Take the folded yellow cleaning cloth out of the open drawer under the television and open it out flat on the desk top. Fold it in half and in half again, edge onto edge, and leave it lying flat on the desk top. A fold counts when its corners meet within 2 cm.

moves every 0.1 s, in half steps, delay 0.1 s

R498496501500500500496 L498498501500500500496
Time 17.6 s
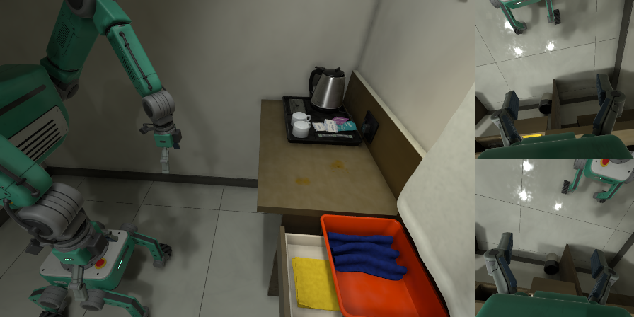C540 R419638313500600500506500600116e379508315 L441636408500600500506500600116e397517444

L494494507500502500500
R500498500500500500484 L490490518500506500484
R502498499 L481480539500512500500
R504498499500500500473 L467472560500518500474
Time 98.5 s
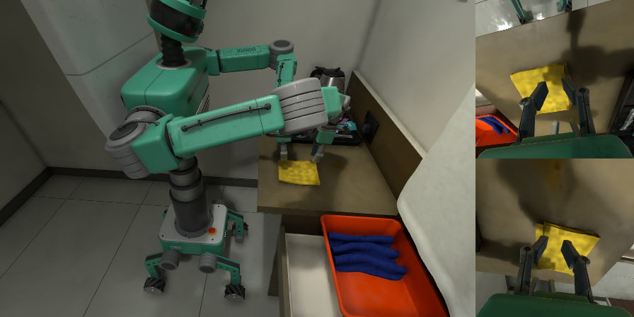C540 R574642421492600500492499400026e531557357 L544643424514599499508500600027e544574508

R502536500 L497536497502500499500e502528492
R500536500 L496536499e502530492
R500526500 L498526500
R498518500 L498518500
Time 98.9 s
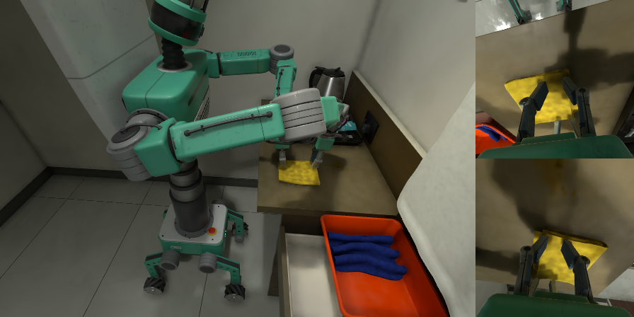C540 R575650421491600501492500400026e532563358 L544650424514599500509499600027e544579506

R498508500 L498508500
R496502499
hold
hold
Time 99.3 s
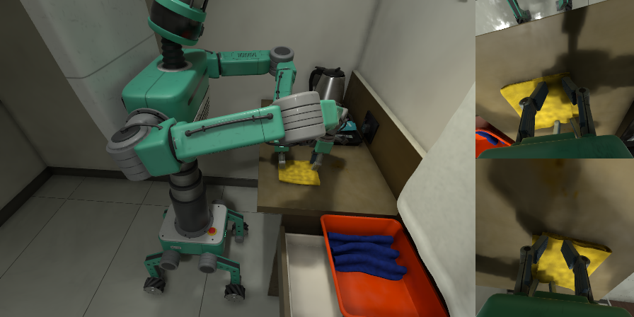C540 R575653421491600501492500400026e532564359 L544653424514599500508499600027e544580506

R498500500 L496500499500500500497
R500500500500500500490 L496500499500500500490
R498500500
R496498499500500500490 L500498498
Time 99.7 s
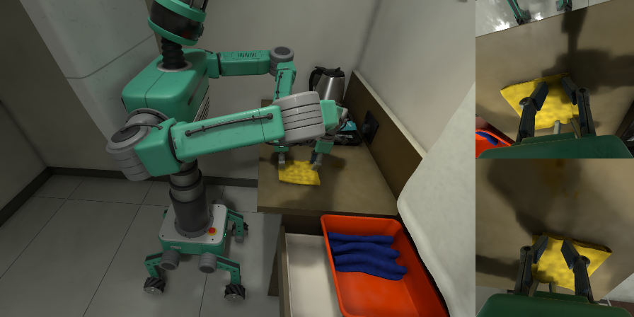C540 R575653422491600501492500400026e532564359 L543653424514599500508499600027e544580506

R499498498 L499498498
L496498499498500500491
R499500498500500500491 L498498500498500500491
R496498499500500500492 L500498500500500500495
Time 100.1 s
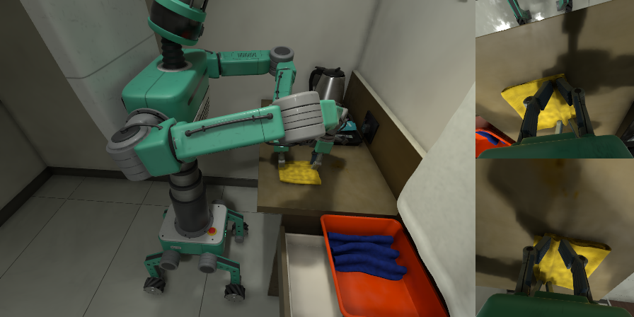C540 R575653421491600501492500400017e532564359 L543653424514599499508500600007e544580506

R498498500500500500492
R499498498500500500494
hold
L499498498
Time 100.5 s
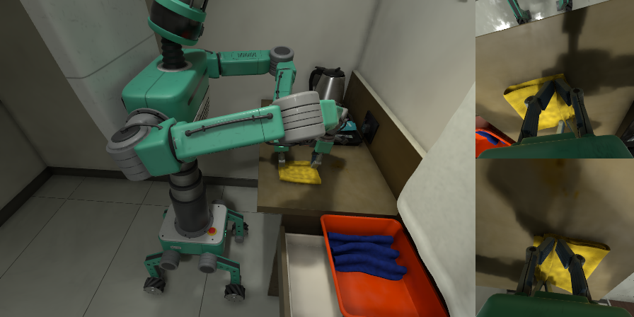C540 R575653421491600500492500400005e532564359 L543653424514599499509499600004e544580506

R496492499 L499492498500500500490
R497482497 L499482498
R497472495500500500490 L499472496
R497466495 L497466495498498500500
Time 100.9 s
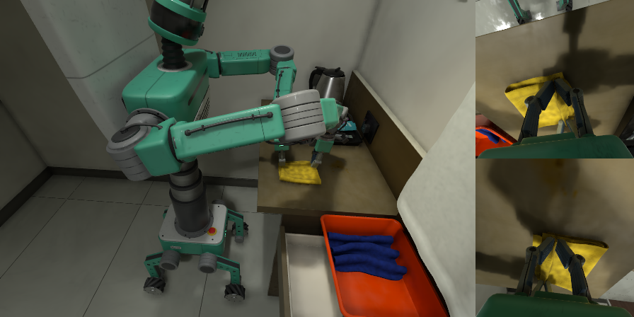C540 R575651421491600500492500400005e532563359 L544651424514599499509500600003e544579506

R497468497 L497468495e499490504
R499474498 L499474498e500498502
R499486498
hold
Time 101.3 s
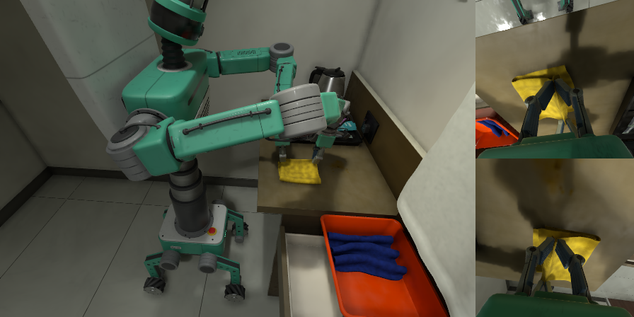C540 R575645421491600500492500400005e531560358 L544645423514599498508501600003e544577506

hold
R498496500
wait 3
R498496500
hold
hold
R497502497 L497502497
R497510495 L497508497502502500500
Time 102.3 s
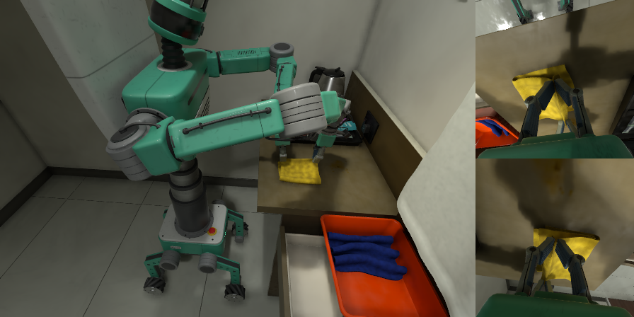C540 R575645421491600500492500400005e531559358 L544645423514599498508501600003e544577507

R496522491 L499510496
R496528489 L499508496
R498522491
R499512498500502500511 L496500499
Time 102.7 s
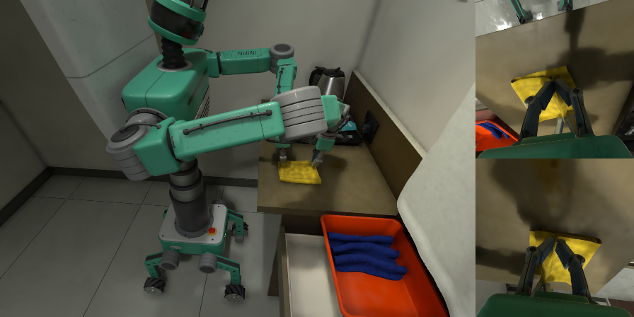C540 R574649419491600500492500400005e532561357 L544647423514599499509500600003e544577505

R499502504498502500500
R497498512496500499523
R499496514494500499500
R498496516494500501525
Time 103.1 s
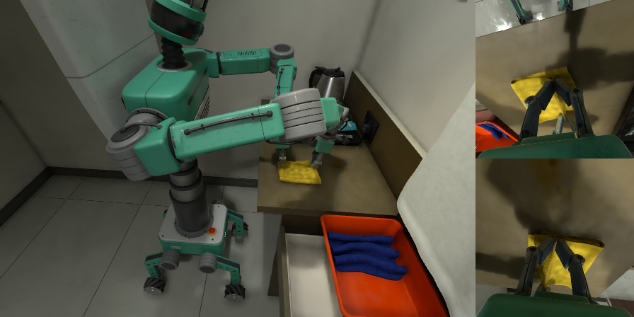C540 R575651420491600499491499400008e532562359 L543648422514599499509500600003e544578505

hold
R497498503498500500500
R498502500
R498504500
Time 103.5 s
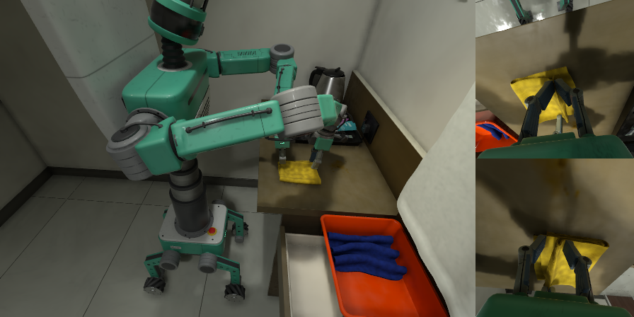C540 R575651422491600496491495400033e531563363 L543648423514599499509500600003e544578505

R498506500
R498504500
hold
hold
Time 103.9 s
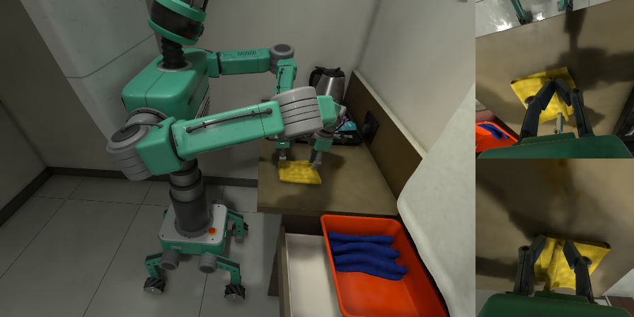C540 R575653423491600496491495400033e532564363 L543648423514599499509500600003e544578505

R499494498
R497490497500498500497
R496490491e502506490
R497492487
R499498485500500502500
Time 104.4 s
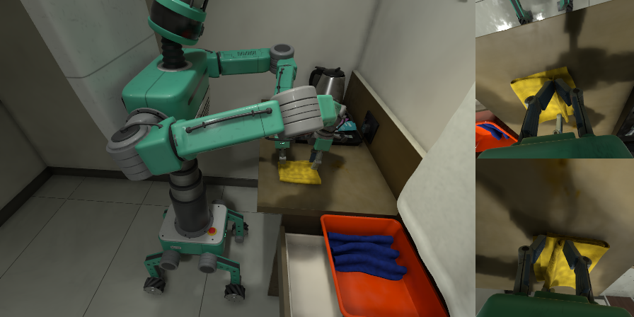C540 R574652422491600496492495400033e532563362 L543648423514599499509500600003e544578505

R498504491
R497508497
R496506499
hold
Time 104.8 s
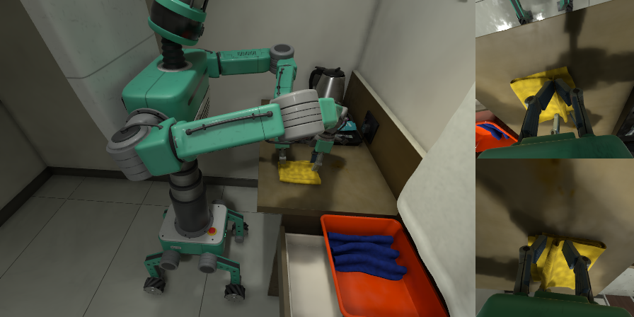C540 R575653420490599496492495400030e532564361 L543648423514599499509500600003e544578505

R499502498 L498498500
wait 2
R497500495500500500492
R496500493500500500490
R496500489500500498490
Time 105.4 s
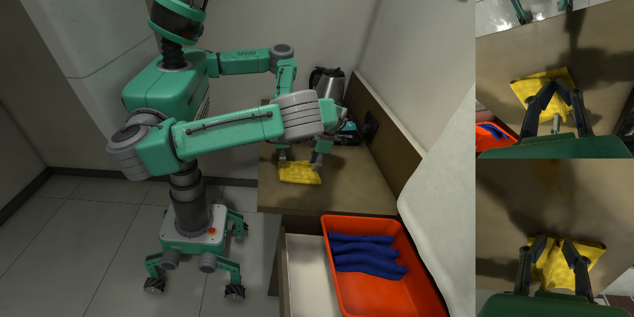C540 R575653420490599495492495400030e532565361 L543648423514599499509500600003e544578505

R496500489
R496500489500500500490
R497500487500500502490
R498500489500500500490
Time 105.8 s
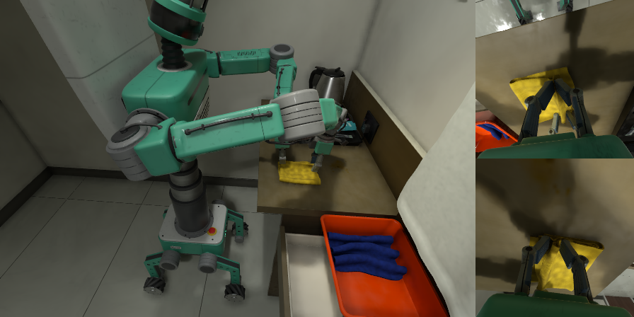C540 R574653419491599495492495400020e532564360 L543648423514599499509500600003e544578505

R499500494500500500490
R499500498500500500493
R496500499500500500495
R498500500
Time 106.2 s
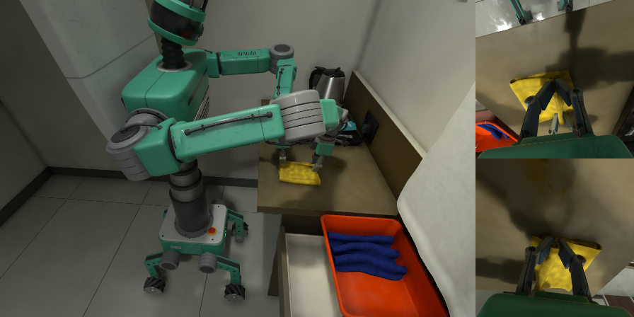C540 R574653417491599495492495400008e532564359 L543648423514599499509500600003e544578505

hold
R498494500
R498486500
R498474500
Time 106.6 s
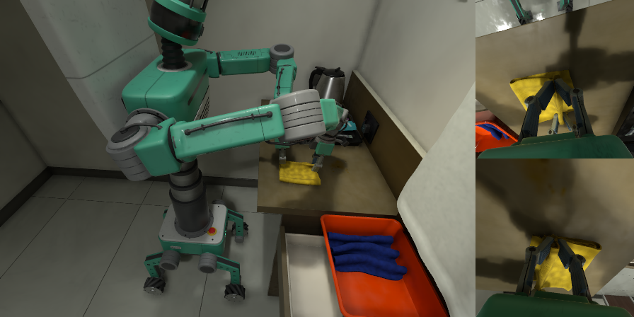C540 R575652417491599495492494400007e532563359 L543648423514599499509500600003e544578505

R496468499
R496470499
R496478499
R498486500
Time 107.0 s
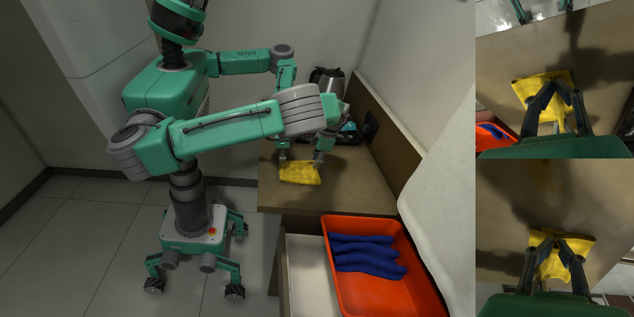C540 R574647417491599495492495400007e531560358 L543648423514599499509500600003e544578505

hold
hold
R498496500 L498496500
R499490498 L499488496
R499482498502500500500 L497478493
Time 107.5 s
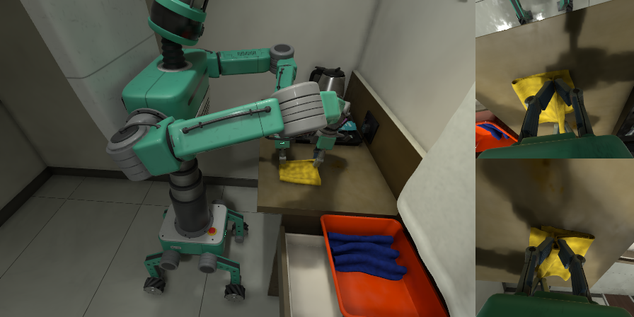C540 R574646417491599495492495400007e531559358 L543648423514599499509500600003e544578505

R497468495504500499500 L496462489
R497456495506500499500 L496448489e499478496
R497444495506502499500e495482478 L498434491500498500500e498474500
R498438500506502499500e494482482 L499430498e498468501
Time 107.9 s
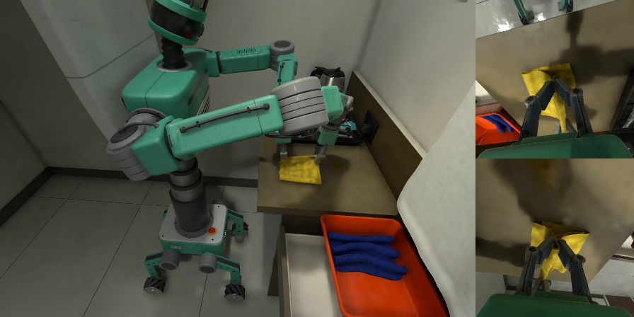C540 R574639417491600498492498400007e530556356 L543639421514599499509500600003e544574504

R498432508e493478496 L499424504e493462511
R500422518e491474512 L499418512e492460519
R499416529e490476526 L500414525e489460528
R502416535e490478535 L500416533e488462534
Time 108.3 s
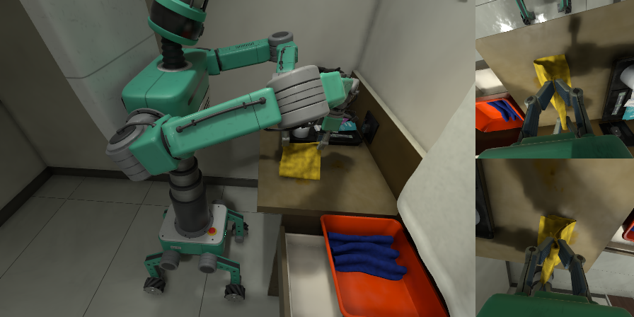C540 R575625419491600501491500400007e528550354 L544623422514599499508500600003e543566506

R501424539e491484539 L502424535e485468536
R501434539e492490541 L502434535e486474534
R501442539e493498546 L501442537
R501446539 L501446537
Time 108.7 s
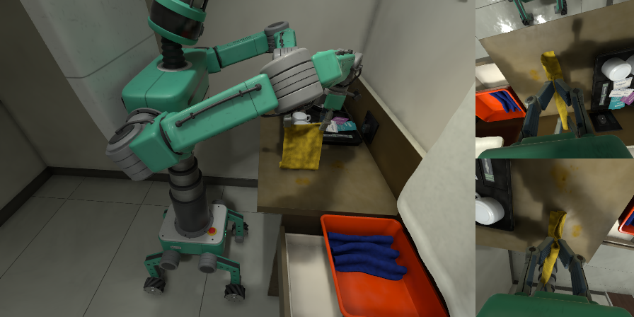C540 R575610427491600501491500400007e526545361 L544608430514599499508500600003e540558514

R499456539 L501454539
R499462537 L501460537
R499474529 L501474529
R500484518 L500484518
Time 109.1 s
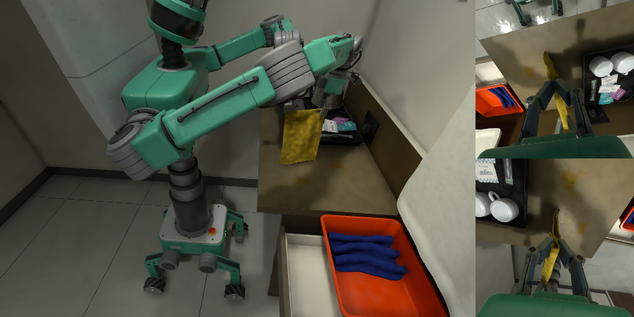C540 R576601436491600500491500400007e524544371 L545600438514599499508500600003e536554522

R499492506 L499492506
hold
hold
hold
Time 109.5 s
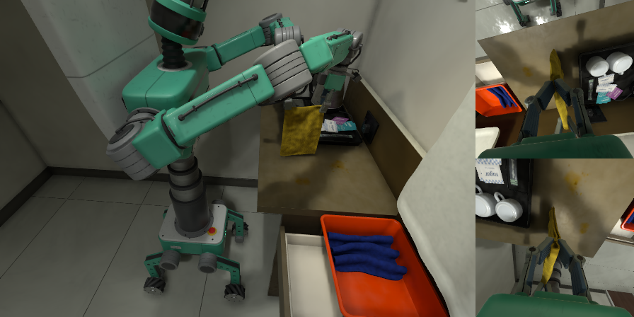C540 R576600438491600500491500400007e523545374 L545599440514599499508500600003e535553524

hold
hold
hold
hold
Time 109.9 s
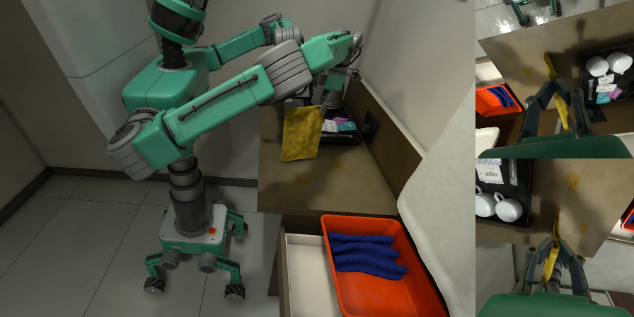C540 R576600437491600501491500400007e523545374 L545599440514599499508500600003e535553524

R497498497
hold
hold
hold
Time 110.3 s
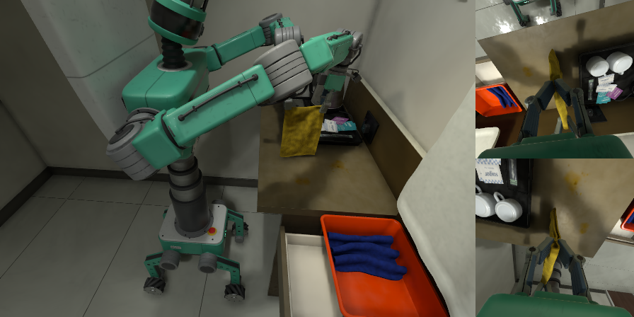C540 R576601437491600500491500400007e523545374 L545599440514599499508500600003e535553524

hold
hold
hold
hold
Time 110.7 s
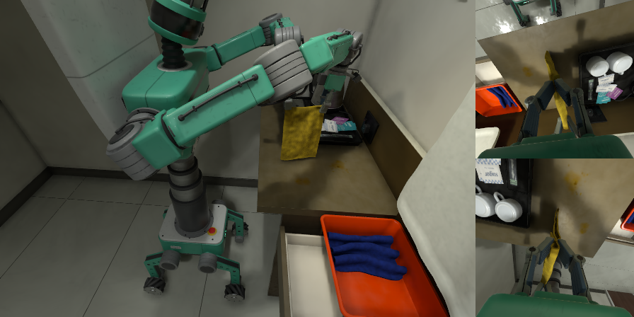C540 R576600437491600501491500400007e523545374 L545599440514599499508500600003e535553524

hold
hold
hold
hold
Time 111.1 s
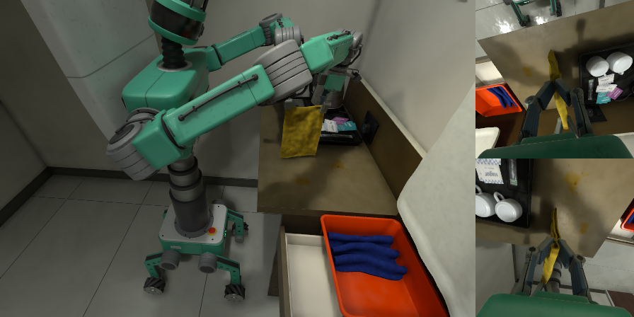C540 R576601437491600501491500400007e523545374 L545599440514599499508500600003e535553524

hold
hold
hold
hold
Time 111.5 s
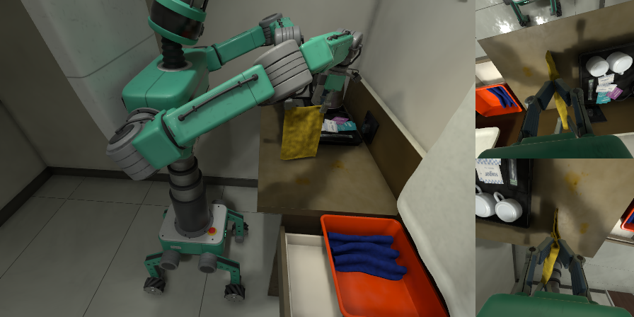C540 R576601437491600501491500400007e523545374 L545599440514599499508500600003e535553524

hold
hold
hold
R497502493 L497504495
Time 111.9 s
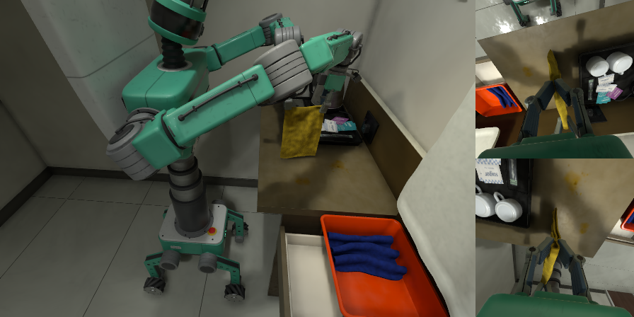C540 R576601437491600501491500400007e523545374 L545599440514599499508500600003e535553524

R496510489 L498512491e507516496
R496524481 L496524483e511522488
R496534474500498498500 L496532474e513522480
R496540464 L494540464e515520471
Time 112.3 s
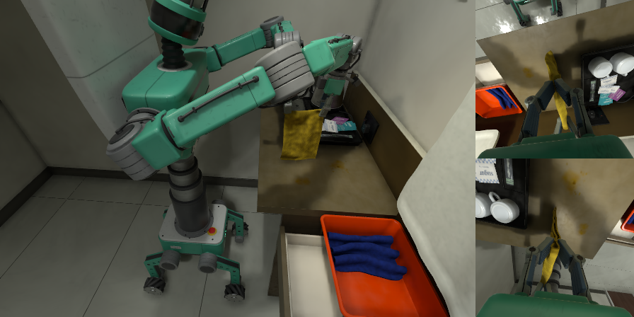C540 R576604435491600500491500400007e524545371 L545603438514599499508500600003e536555522

R494540455 L494542457e517522463
R494542449 L492542449e517522455
R493544445 L493542445e516522450
R493544445 L492544447e514524450
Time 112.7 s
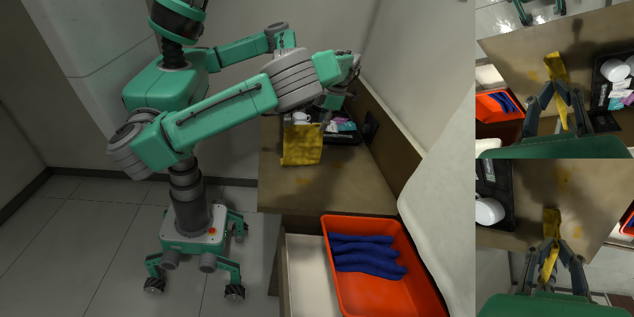C540 R575614426492600501492500400007e526545362 L544612429514599499508500600003e540559514

R494544445 L494546449e513528454
R494548447 L493550451
R493550451 L495550453
R494552466 L495550468
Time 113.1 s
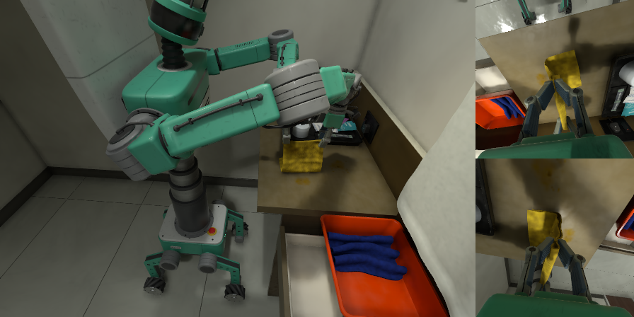C540 R574624415492600501492500400007e527547352 L543623418513599499508500600003e542563503

R497546485 L497546487e507534489
R500542510 L497546512
R500538527 L499542531
R500536535 L501538539
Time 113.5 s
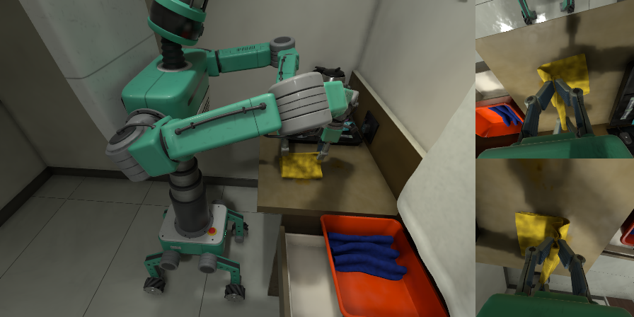C540 R574635413492600501492500400007e528551349 L543633417514599499508500600003e544569500

R500534533e512538529 L501536537
R501530529 L500532533
R500524525 L500528527e500524527
R499516520 L499518520
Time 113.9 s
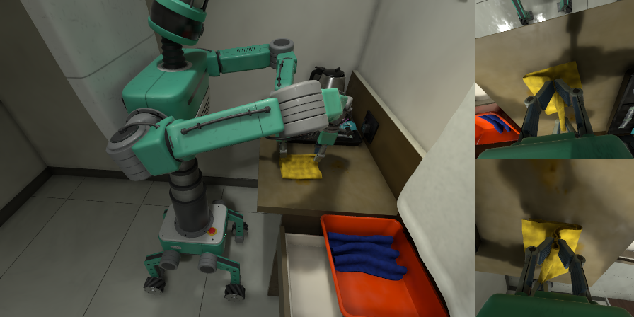C540 R575642420492600500492500400007e530557356 L544641424514599499508500600003e544573507

R497508512 L499510512
R497502503
R498498500
hold
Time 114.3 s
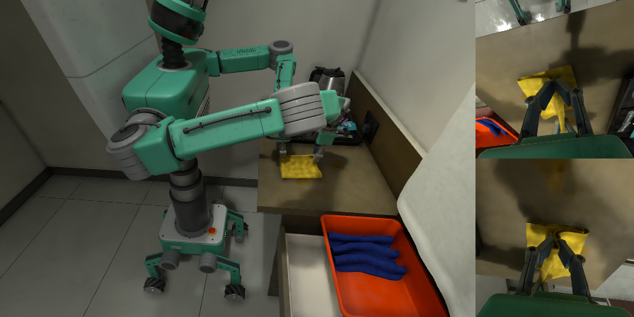C540 R575644422492600500492500400007e531559359 L544644426514599499508500600003e543575509

L498498500
hold
R498498501 L498500501
R497500505 L500500502
R497504514502500500500 L499506506500502500500
R498508518 L500510508
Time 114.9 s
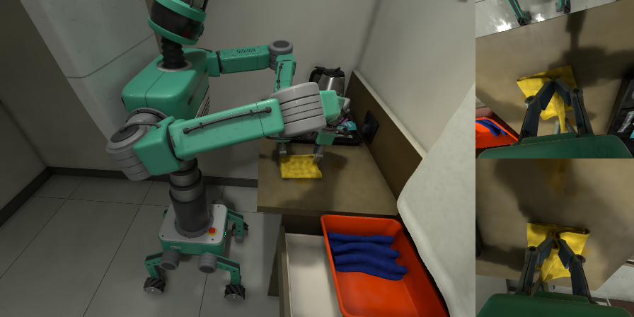C540 R575645423492600500492500400007e531560359 L544644427514599499508500600003e543575510

R498512516 L499516506
R499516512 L498518501
R498518508 L497520497
R500518502500502500500 L497520495e501520494
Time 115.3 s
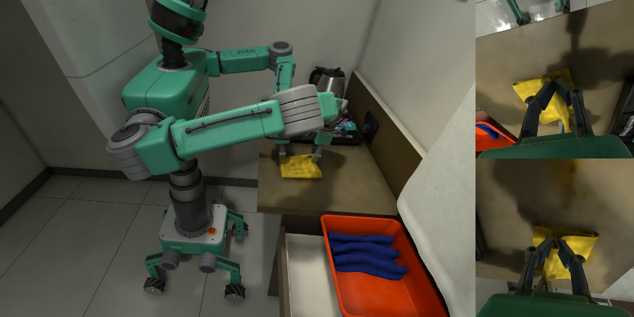C540 R575648426491600501492500400007e531563362 L544648428514599499509500600003e543577511

R498516500 L499518496e501518494
R497514497 L499514496e501514496
R497508497 L499508498e500510498
R497506495
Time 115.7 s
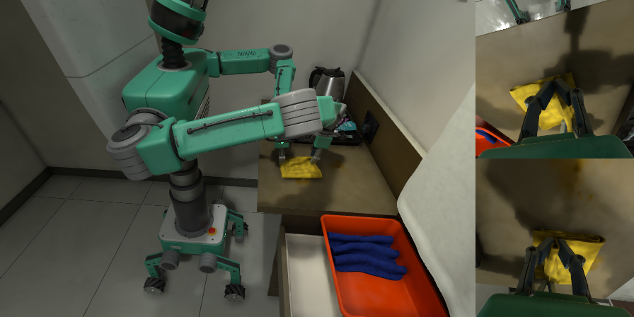C540 R575651427491600501491500400007e532565364 L544651427514599499509500600003e544579510

L499502498
hold
hold
hold
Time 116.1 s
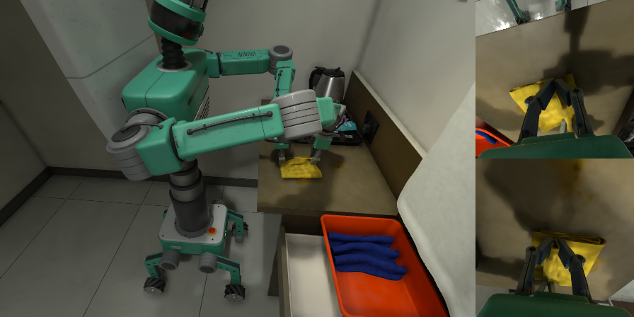C540 R575652427491600501491500400007e532566363 L544652427514599499509500600003e544580510

R498500500500500500506 L498502501500500500510
L499502504500500500509
R497500503500500500511 L499500506500500500514
R499498506 L498500508
R499498506500500500509 L498500508502500500516
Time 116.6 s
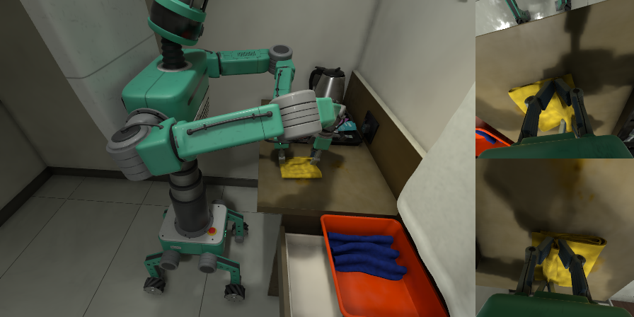C540 R575653427491600501491500400013e532566364 L544652428514599498509501600006e544580511

R497498503 L499498506
R497498503500500500505 L499498504500500500514
R499498504 L499498504
R499498504500498500505 L499496506500500500505
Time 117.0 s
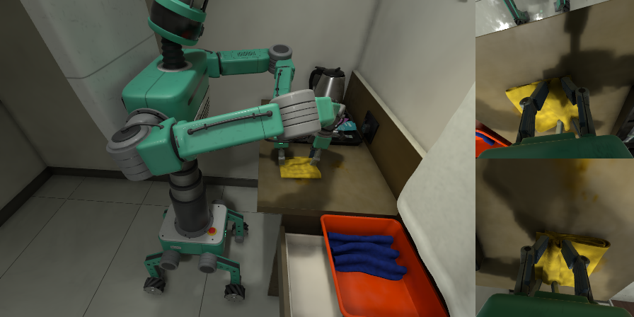C540 R575653428491600501491500400026e532566365 L544653429514599499509500600027e543580512

R497498503 L499496506
R497498503 L499498504
hold
hold
